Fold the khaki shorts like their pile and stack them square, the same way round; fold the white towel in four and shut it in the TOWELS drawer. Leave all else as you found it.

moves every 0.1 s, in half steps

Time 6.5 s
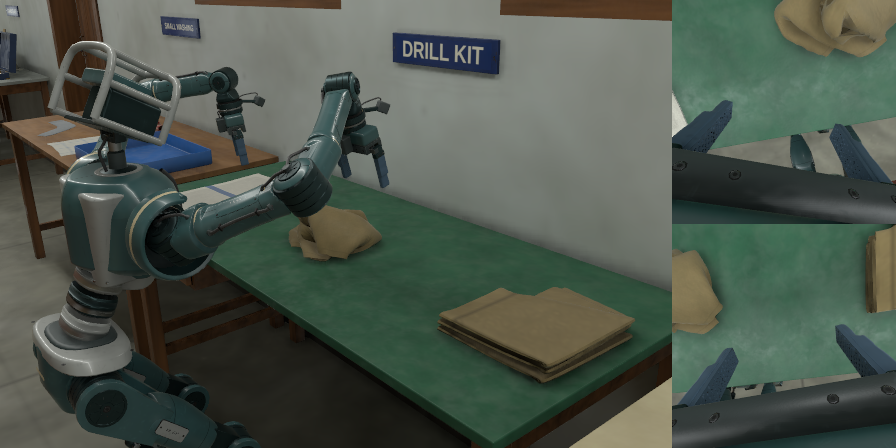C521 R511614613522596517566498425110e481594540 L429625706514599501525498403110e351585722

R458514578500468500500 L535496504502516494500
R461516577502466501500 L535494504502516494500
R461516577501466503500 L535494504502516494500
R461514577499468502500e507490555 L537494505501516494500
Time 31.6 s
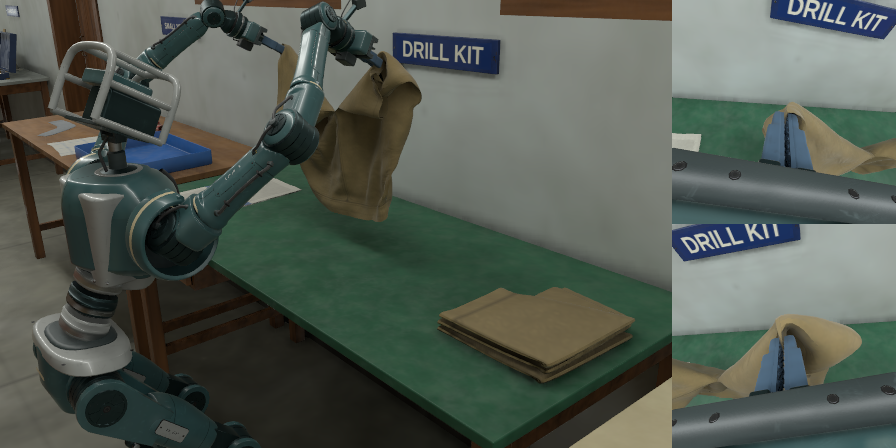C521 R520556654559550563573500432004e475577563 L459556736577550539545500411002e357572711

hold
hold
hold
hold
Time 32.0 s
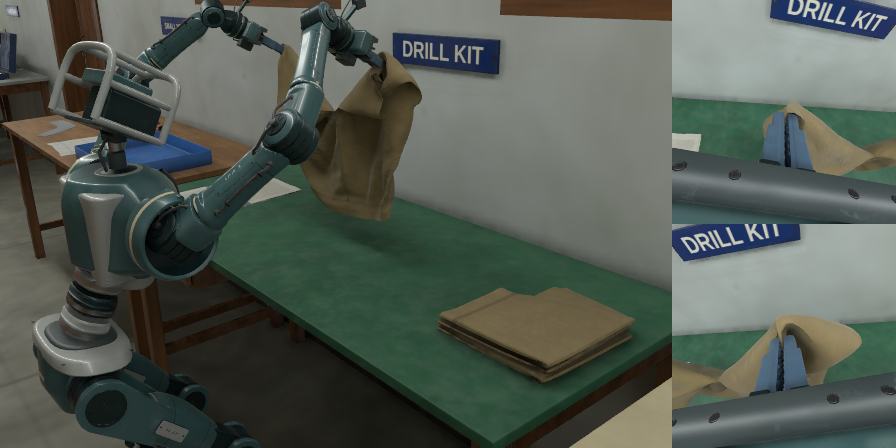C521 R520556654559550563573500432004e475577563 L459556736577550539545500411002e357572711

hold
hold
hold
hold
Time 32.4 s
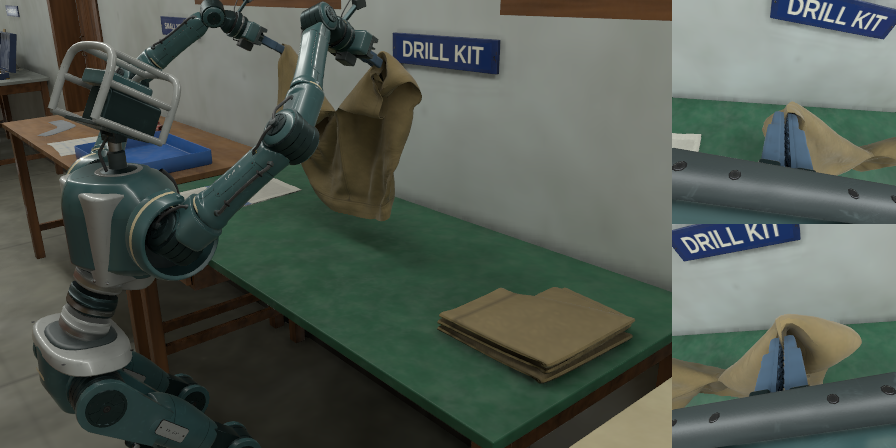C521 R520556654559550563573500432004e475577563 L459556736577550539545500411002e357572711

hold
hold
hold
hold
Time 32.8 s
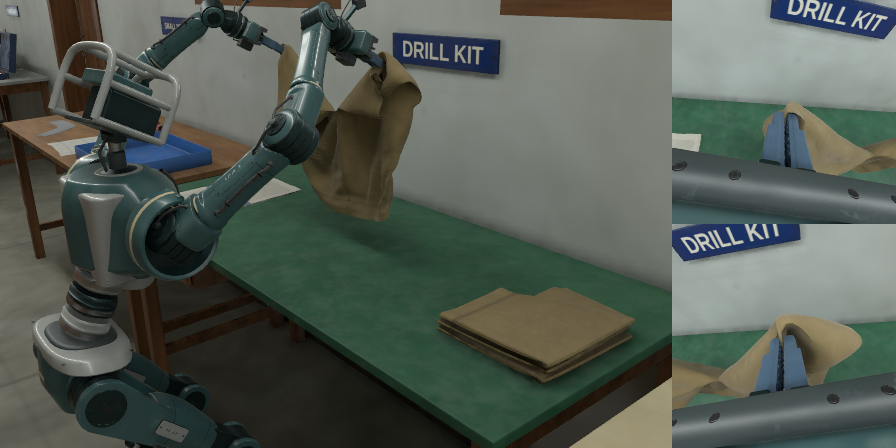C521 R520556654559550563573500432004e475577563 L459556736577550539545500411002e357572711

hold
hold
hold
hold
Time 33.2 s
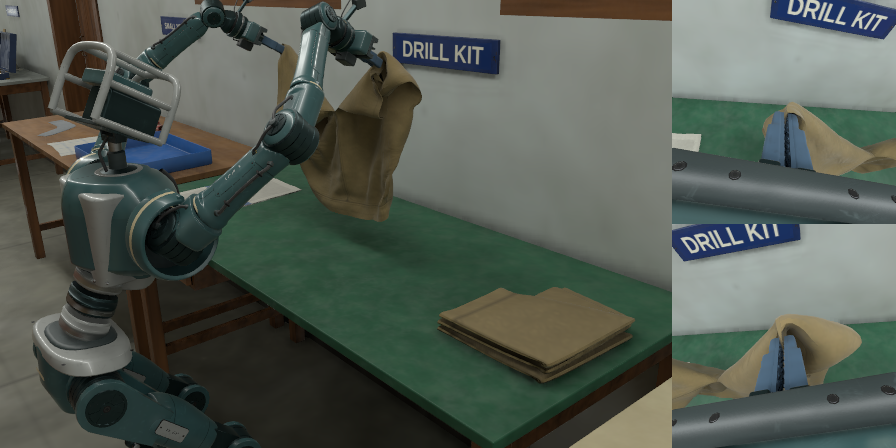C521 R520556654559550563573500432004e475577563 L459556736577550539545500411002e357572711

hold
hold
hold
hold
hold
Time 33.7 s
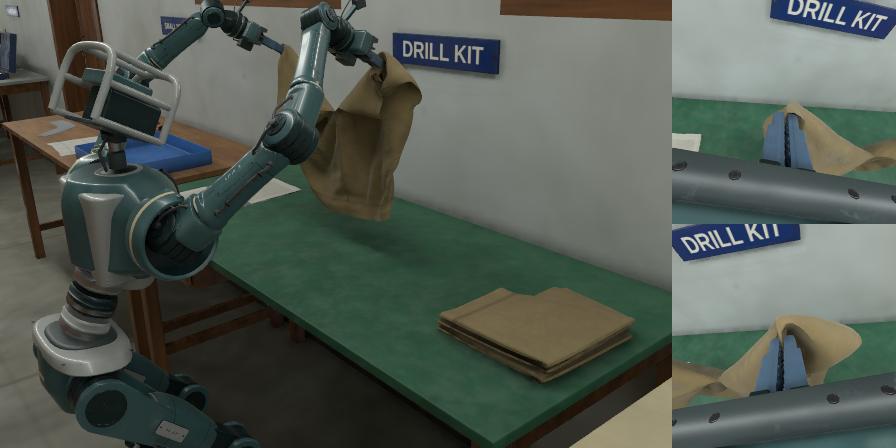C521 R520556654559550563573500432004e475577563 L459556736577550539545500411002e357572711

hold
hold
hold
hold
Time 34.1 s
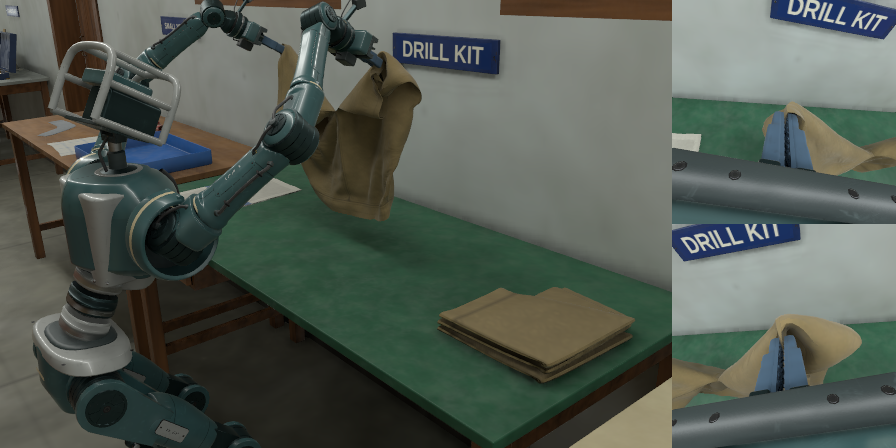C521 R520556654559550563573500432004e475577563 L459556736577550539545500411002e357572711

hold
hold
R492498492 L491498492
R482498486 L482498486
R471496477 L470496479
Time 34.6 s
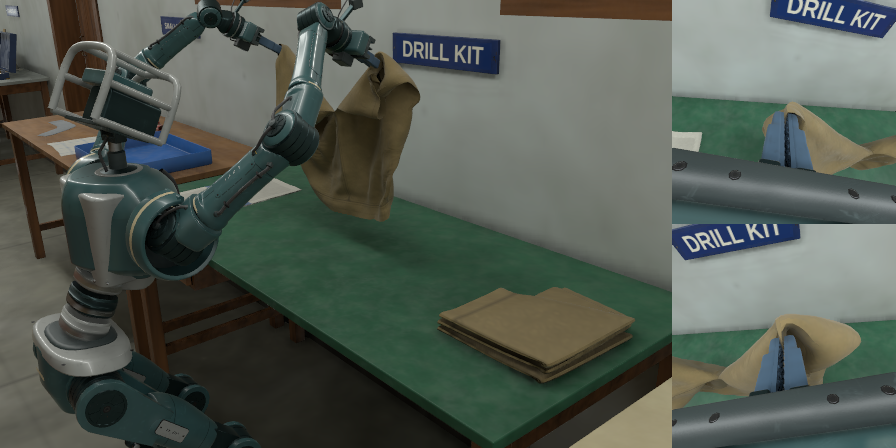C521 R518556652559550563573500432004e474577561 L456556734577550539545500411002e355572712

R463496474e492494468 L463498474
R461496470 L460498472
R461498470 L460498472
R461498470 L461498470499500502500
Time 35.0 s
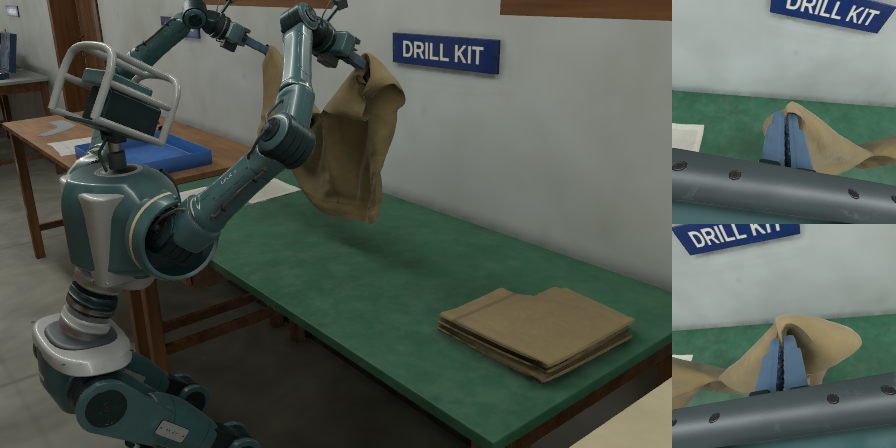C521 R509555645559550563573500432004e473577554 L448555727578550539545500411002e347573713

R461496470 L461498470e467496495
R461496470 L460496472e466496494
R461496470 L460498472e470500498
R462498471 L462498473e478506506
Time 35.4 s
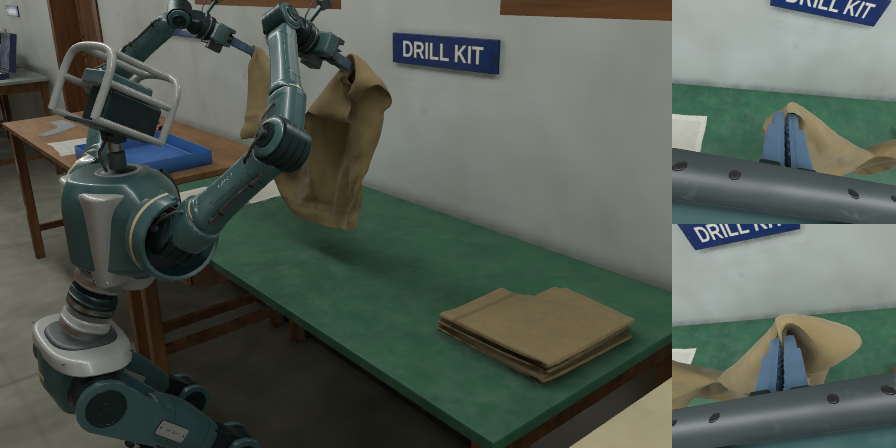C521 R501555639559550563573500432004e472577548 L439555721577550539545500411002e340573712

R462498471 L462498471502500501500e485510509
R461496470 L462498471e489512511
R461498470 L461498470e489512511
R462500471499502502500 L460500472e486510507
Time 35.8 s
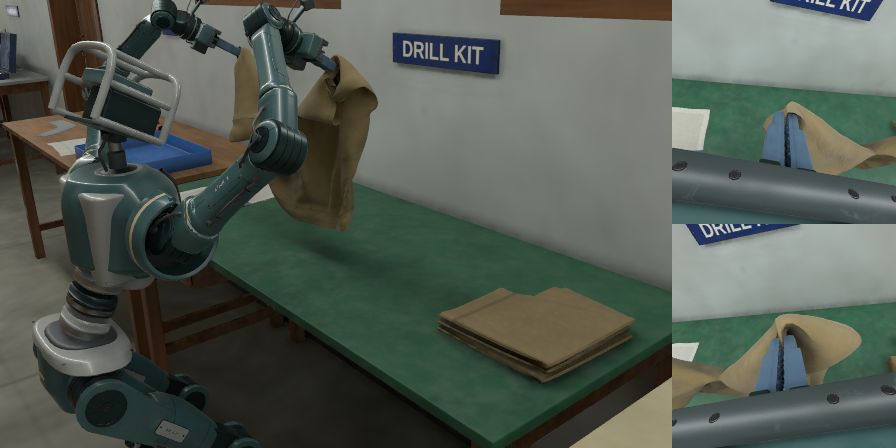C521 R492555632559550563573500432004e470577542 L431555714577550539545500411002e337575714

R462502473 L462502473e486510507
R460504472 L462504473e488512508
R462506471 L462508473
R462508471 L462510471
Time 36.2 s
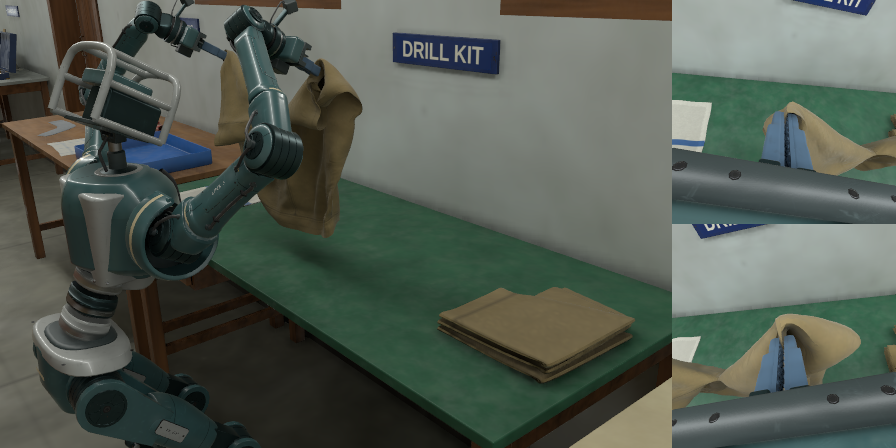C521 R484556626559550563573500431004e468577538 L422556708577550539545500411002e334578716

R462508471 L461508470
R461508470 L461508470
R462510473 L462510473e492512508
R470518479e505514487 L470520479
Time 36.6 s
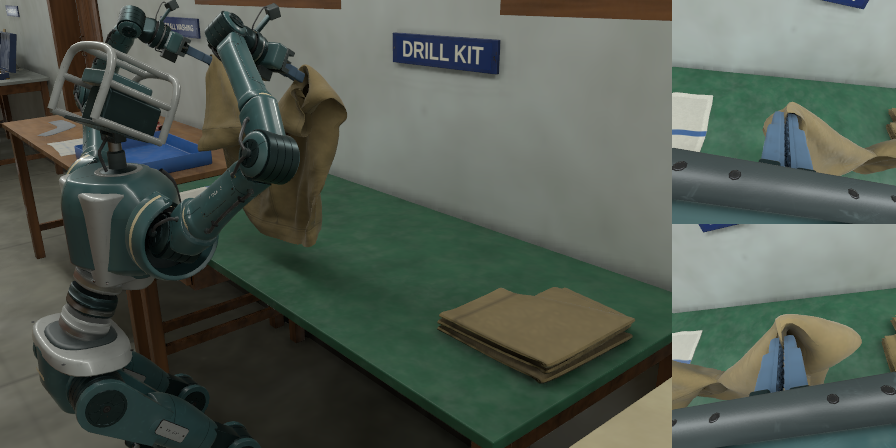C521 R477558621560550563573500431004e467579533 L415558702577550539545500411002e330579716

R480530485e511520489 L481532488
R491540492 L488538493
R495544496 L494544498
R505542504 L507544505
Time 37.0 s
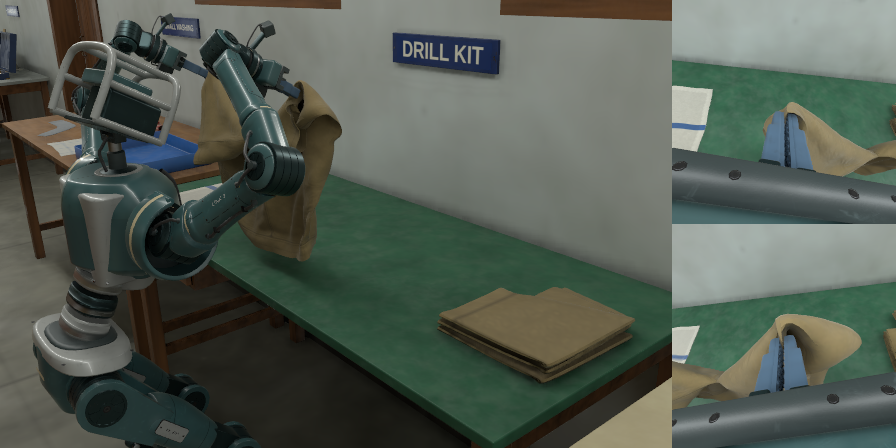C521 R474567618560550563573500431004e469583530 L412567701577550539545500411002e327584719

R518542514 L518542514
R523540516 L523538518
R523538516 L523538518
R523538516 L523538518
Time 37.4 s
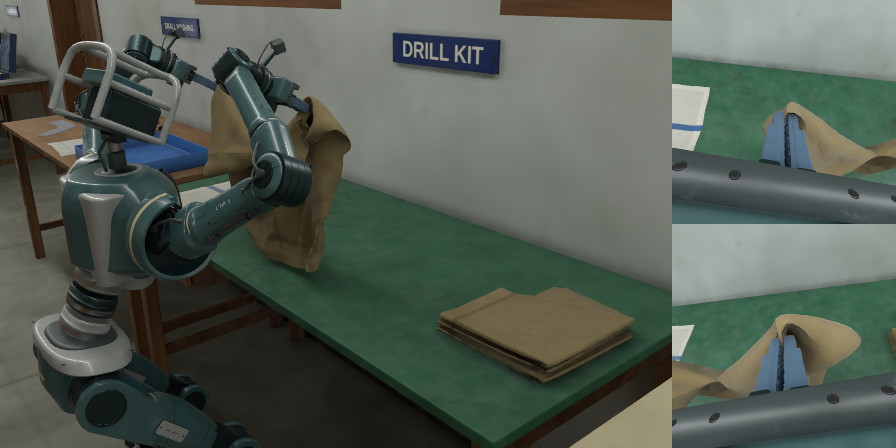C521 R479576622559550563573500431004e472588530 L417576704577550539545500411002e327589722

R522538516 L523536516
R518530514 L518530514
R511520509 L511520509
R505510504 L507512505
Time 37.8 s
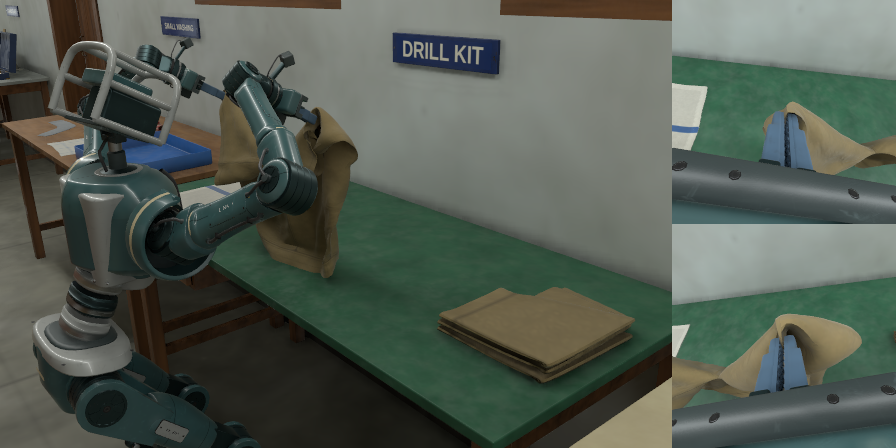C521 R482582625559550563573500431004e474591530 L421582707577550539545500411002e328592724

R502502501
hold
L498498499
hold
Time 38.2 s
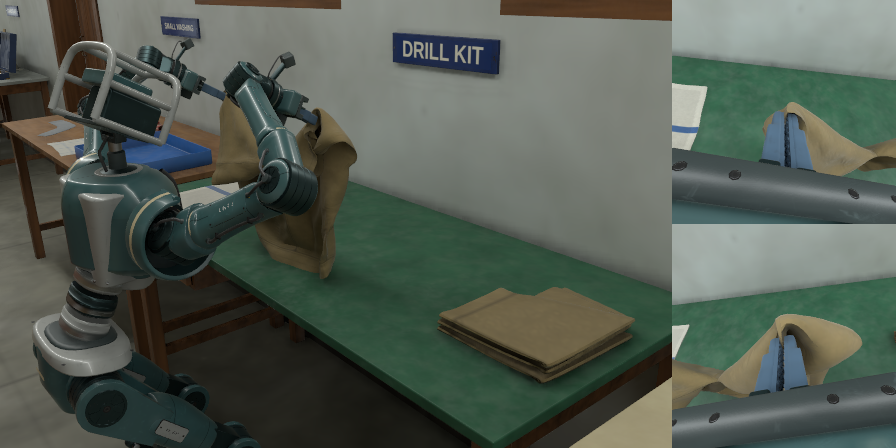C521 R482582625559550563573500431004e474591530 L421582707577550539545500411002e328592724

hold
hold
R499498497
hold
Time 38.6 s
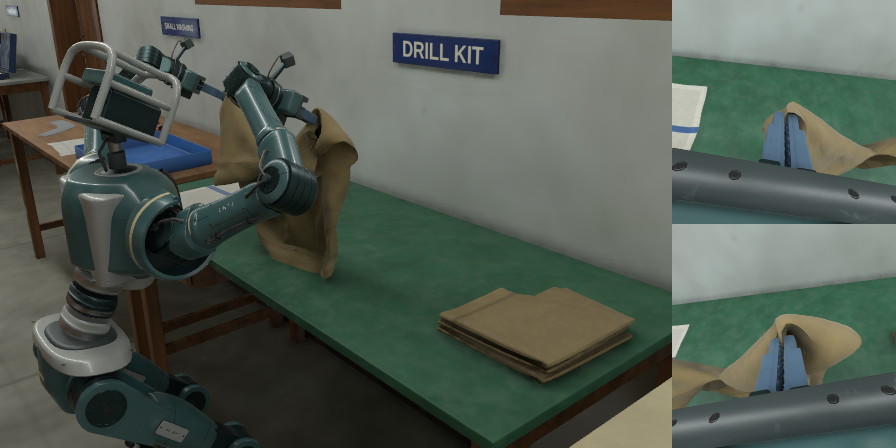C521 R482582625559550563573500431004e474591530 L421582707577550539545500411002e328592724

hold
hold
hold
hold
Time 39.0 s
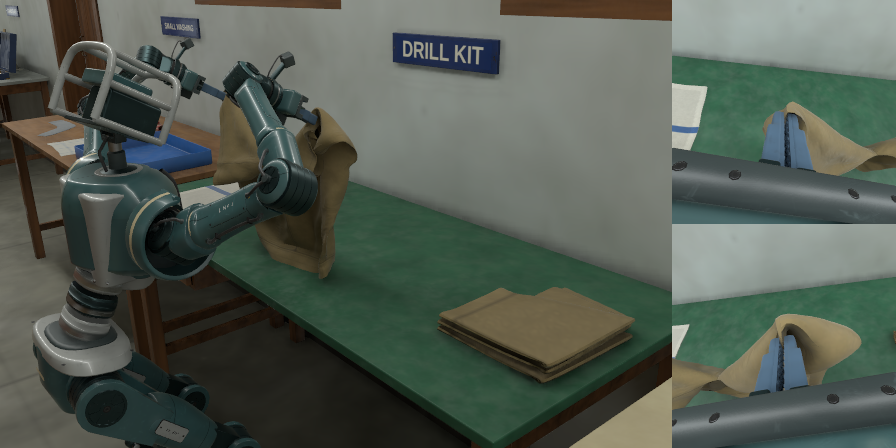C521 R482582625559550563573500431004e474591530 L421582707577550539545500411002e328592724

hold
hold
hold
hold
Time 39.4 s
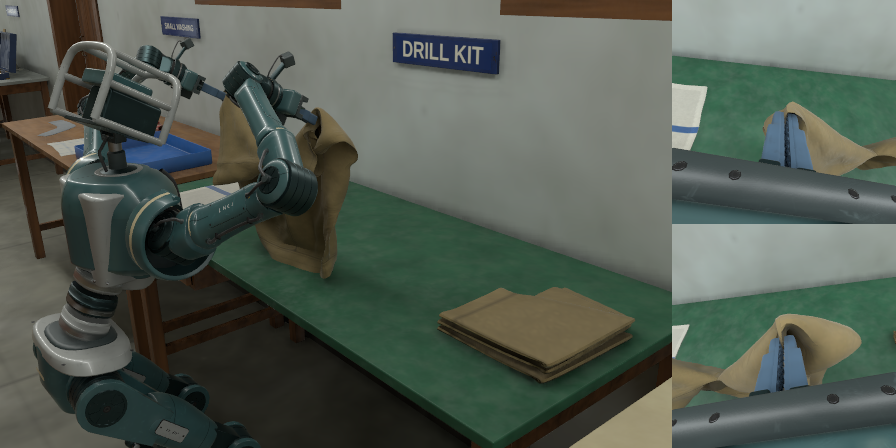C521 R482582625559550563573500431004e474591529 L421582707577550539545501411002e328592724

hold
hold
hold
hold
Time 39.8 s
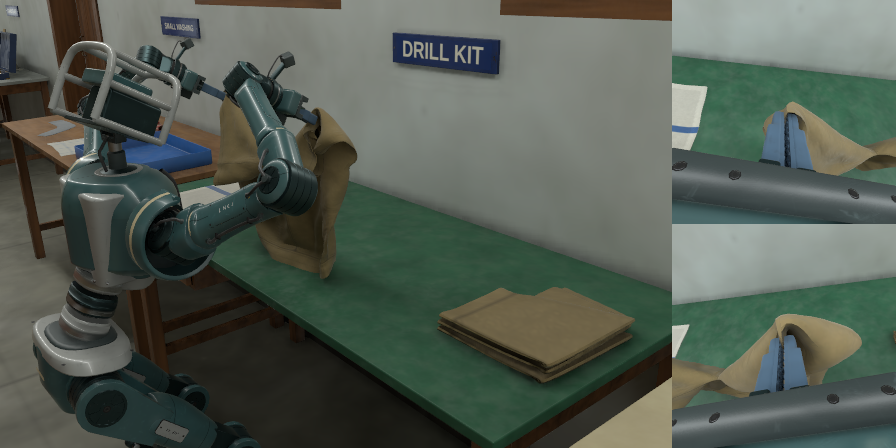C521 R482582625559550563573500431004e474591529 L421582707577550539545501411002e328592724

hold
hold
hold
hold
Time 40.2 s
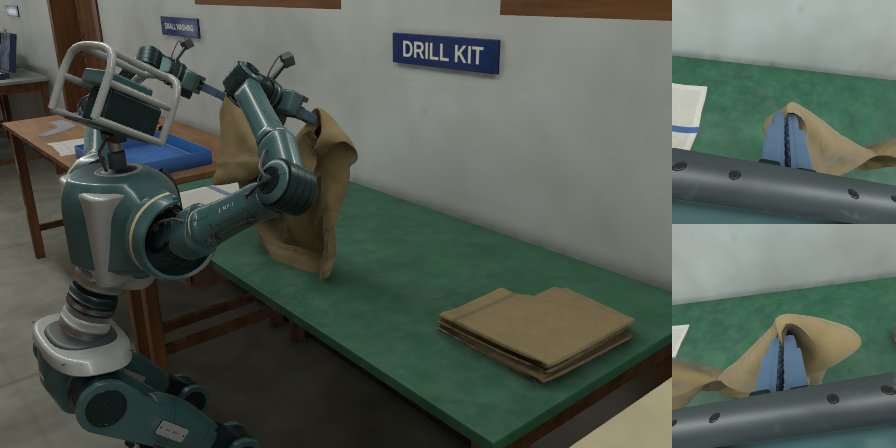C521 R482582625559550563573500431004e474591529 L421582707577550539545500411002e328592724

hold
hold
hold
hold
